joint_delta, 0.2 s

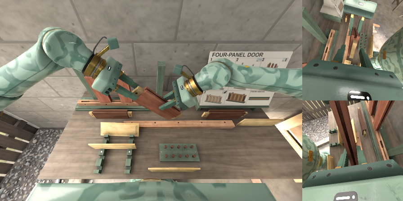R joints 93 50 -93 123 -92 51 -37, 395 -46 261, -1 70 -71, 100 0 -1, 24. L joints 77 47 -58 124 -103 81 -41, 396 58 337, 0 -71 -71, -100 0 0, 43. Torso joints 330. Base. Head 0 51. Camera 145 0 599, 62 0 -78, 0 -100 0

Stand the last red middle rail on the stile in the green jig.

R500501501500502499499476 L478471476503455468534500 B500500500 E499499
